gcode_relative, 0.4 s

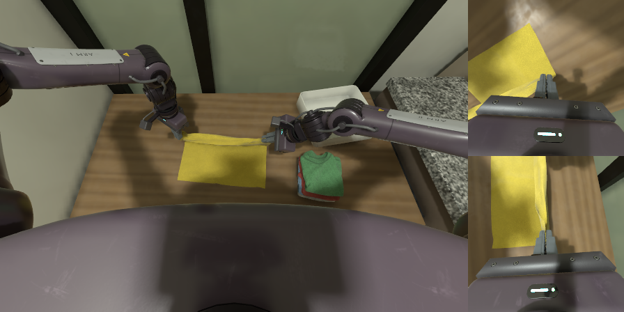R 467 -114 138, 30 50 -81, 95 -8 30, 2. L 489 207 126, -9 0 -100, 60 80 -5, 1. Base. Head 0 64. Camera 118 0 721, 43 0 -90, 0 -100 0

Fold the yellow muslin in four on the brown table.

T1 G91 G1 X-30.6 Y1.5 Z-12.5 A-3.1 B-1.7 C-1.0 S1.2
T2 G91 G1 X-28.7 Y1.0 Z-8.4 A0.5 B2.1 C0.0 S0.0
